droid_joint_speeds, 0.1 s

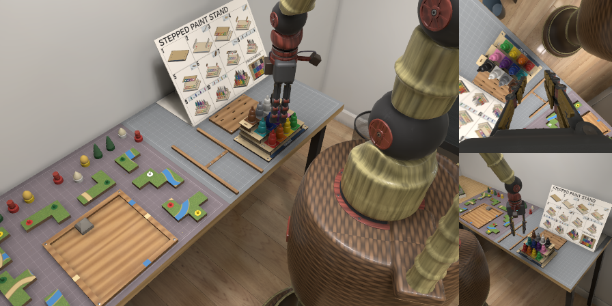R joints 52 -3 44 112 2 27 -68, 275 -308 982, 1 1 -100, -25 97 1, 42. Torso joints 314. Base. Camera 229 581 1722, 14 -68 -72, -98 -20 0

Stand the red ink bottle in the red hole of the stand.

[-0.14, -0.32, -0.13, 0.26, -0.08, 0.21, 0.22, 0.41, 0.000, 0.000, 0.000, 0.00]
